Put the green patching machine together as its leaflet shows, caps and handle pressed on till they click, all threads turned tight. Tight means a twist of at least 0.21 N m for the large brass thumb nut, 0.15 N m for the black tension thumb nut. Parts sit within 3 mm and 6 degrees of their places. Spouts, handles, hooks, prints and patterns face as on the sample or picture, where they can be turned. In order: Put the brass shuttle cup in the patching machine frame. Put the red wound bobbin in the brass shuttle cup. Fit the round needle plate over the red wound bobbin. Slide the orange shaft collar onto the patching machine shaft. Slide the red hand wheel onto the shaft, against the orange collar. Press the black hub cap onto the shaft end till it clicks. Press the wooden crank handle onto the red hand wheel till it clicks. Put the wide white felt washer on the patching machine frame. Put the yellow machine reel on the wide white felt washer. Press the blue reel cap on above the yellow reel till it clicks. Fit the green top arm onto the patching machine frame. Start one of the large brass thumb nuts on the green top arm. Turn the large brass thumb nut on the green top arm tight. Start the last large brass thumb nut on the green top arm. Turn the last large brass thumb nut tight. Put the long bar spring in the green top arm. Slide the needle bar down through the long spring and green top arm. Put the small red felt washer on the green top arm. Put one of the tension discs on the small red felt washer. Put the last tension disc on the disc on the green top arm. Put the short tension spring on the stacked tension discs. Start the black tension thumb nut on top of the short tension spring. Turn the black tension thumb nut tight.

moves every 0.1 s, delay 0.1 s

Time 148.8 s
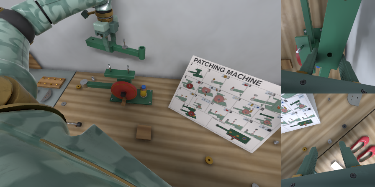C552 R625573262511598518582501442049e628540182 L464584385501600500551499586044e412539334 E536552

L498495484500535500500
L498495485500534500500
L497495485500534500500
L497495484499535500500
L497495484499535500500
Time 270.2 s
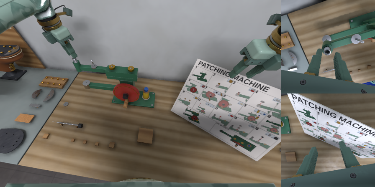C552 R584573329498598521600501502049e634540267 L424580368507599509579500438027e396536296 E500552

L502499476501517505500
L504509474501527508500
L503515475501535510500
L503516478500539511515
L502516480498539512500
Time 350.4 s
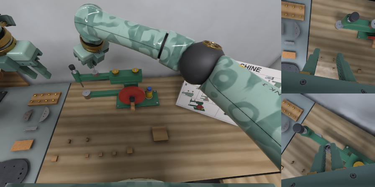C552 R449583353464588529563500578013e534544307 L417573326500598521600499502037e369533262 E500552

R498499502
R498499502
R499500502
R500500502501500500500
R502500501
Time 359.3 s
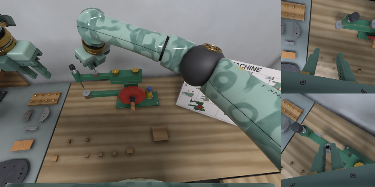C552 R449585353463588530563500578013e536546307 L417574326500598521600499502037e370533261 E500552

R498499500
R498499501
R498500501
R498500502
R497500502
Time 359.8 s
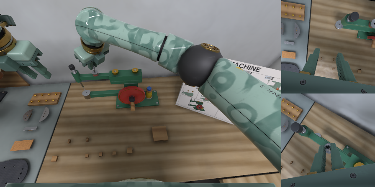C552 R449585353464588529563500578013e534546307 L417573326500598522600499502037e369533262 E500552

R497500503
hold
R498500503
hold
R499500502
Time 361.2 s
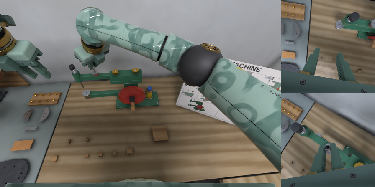C552 R449585353463588530563500578013e535546307 L417573326500598522600499502037e370533262 E500552

R500503500
R500505500
R500507500
R500500500
hold
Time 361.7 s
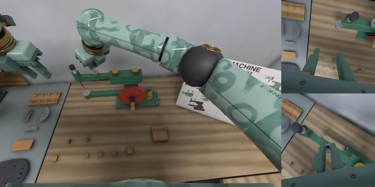C552 R449586353463588530563500578013e535547307 L417573326500598522600499502037e369533262 E500552

hold
hold
hold
hold
R501500500
R502501499
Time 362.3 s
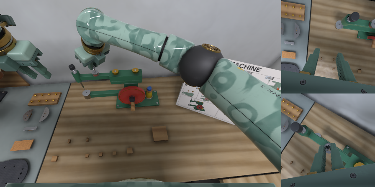C552 R449585353463588530563500578013e535546307 L417573326500598521600499502037e370533261 E500552

hold
R502501498
hold
R501499498
R500499499
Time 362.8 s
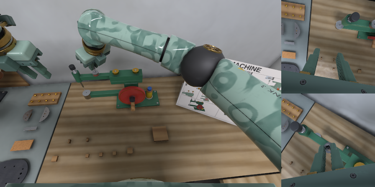C552 R449585352463588530563500578013e536547307 L417574326500598521600499502037e370533261 E500552

R499499500
hold
R498499500
R498500501
hold
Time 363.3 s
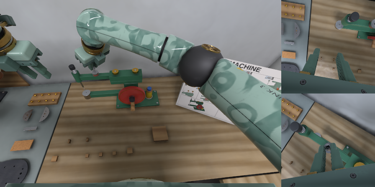C552 R449585353464588530563500578013e535546307 L417573326500598521600499502037e369533262 E500552

R498500502
R497500503
hold
R498500503
R499500502
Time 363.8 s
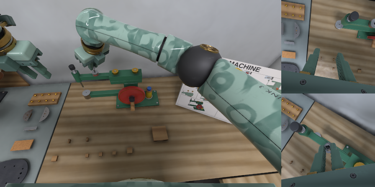C552 R449585353464589529562500578013e534546307 L417573326500598522600499502037e369533262 E500552

hold
R500500501
R500500500
hold
hold
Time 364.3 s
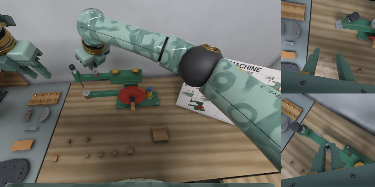C552 R449585353463588530563500578013e535546307 L417573326500598521600499502037e370533262 E500552

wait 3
R501501500
R501503500
R500504500
R500506500
R500500500
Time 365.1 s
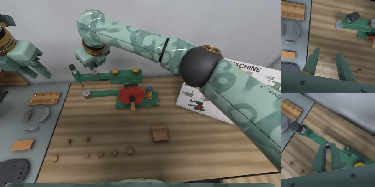C552 R449586353463588530563500578013e536547307 L417573326500598522600499502037e369533262 E500552

hold
hold
hold
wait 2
R501501499
R502502498
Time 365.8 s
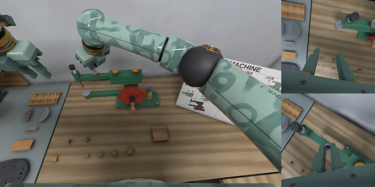C552 R449586353463588530563500578013e536547307 L417573326500598521600499502037e370533261 E500552

R501502498
R500502498
R499502499
R499502500
R500502500
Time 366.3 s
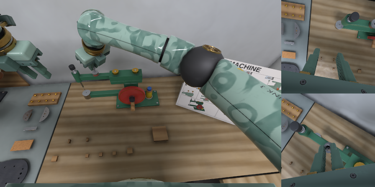C552 R449586353463588530563500578013e536547307 L417573326500598521600499502037e370533262 E500552

R501502500
hold
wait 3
R500502499
R500504499
R500506499
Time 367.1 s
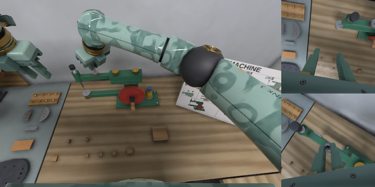C552 R449586353463588530563500578013e536547307 L417573326500598521600499502037e370533262 E500552

R500508499
R501511499
R500500500499500499500
hold
hold
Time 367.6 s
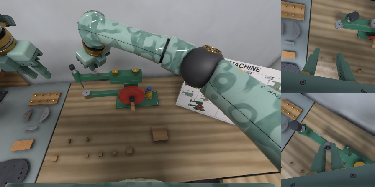C552 R449586352463588530563500578013e536547307 L417574326500598521600499502037e370533261 E500552

hold
hold
hold
R501500499
R502501498
R502501498
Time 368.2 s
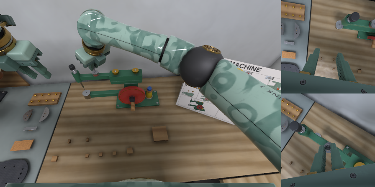C552 R449586352463588530563499578013e536547307 L417573326500598521600499502037e370533261 E500552

R502500499
R501500498
hold
R500500499
R499500499
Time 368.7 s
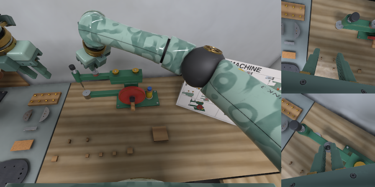C552 R450586352463588531563499578013e537547307 L417574326500598521600499502037e370533261 E500552

R498499500
hold
R499499501
R499499501
R498499501
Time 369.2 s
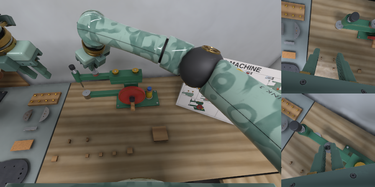C552 R449586352464588530563499578013e535547307 L417573326500598521600499502037e370533262 E500552

R498500502
hold
R499500502500500501500
R499500501
R500500501
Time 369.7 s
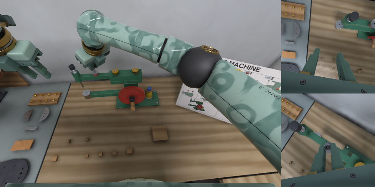C552 R449586353463588529563500578013e535547307 L417573326500598522600499502037e369533262 E500552

R500500500
R500500499
hold
hold
hold
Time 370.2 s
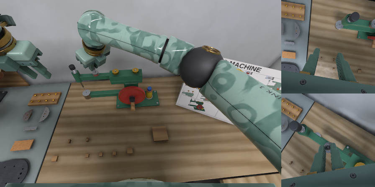C552 R449586352463588530563500578013e536547307 L417573326500598521600499502037e370533261 E500552

hold
hold
R500499499
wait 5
R500501499
R500503499
R500505499
R500505499
R500505499
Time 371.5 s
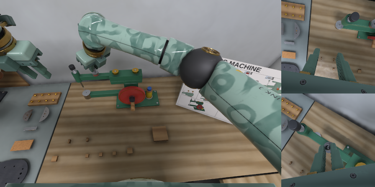C552 R449588352463588530563500578013e536548307 L417573326500598521600499502037e370533261 E500552

R500505499
R500505499
R500505499
R500504499500500500511
hold
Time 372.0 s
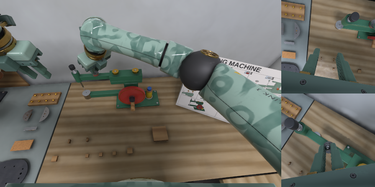C552 R449590352463588530563500578023e536550307 L417573326500598521600499502037e370533262 E500552

hold
hold
hold
hold
R501488499
R504477498
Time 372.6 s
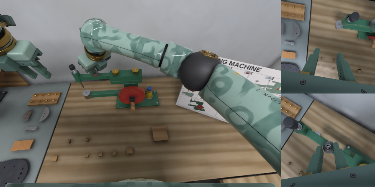C552 R449589352463588530563500578024e536549307 L417574326500598521600499502037e370533261 E500552

R518470494
R533471490
R547476489
R556484488
R560491488
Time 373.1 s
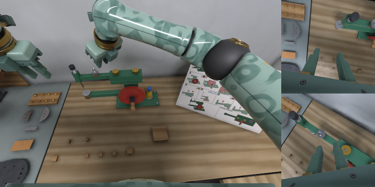C552 R468576348463588531563500578024e557545312 L417574326500598521600499502037e370533261 E500552

R559496489
R552500491
R544501493
R533502495
R524502496
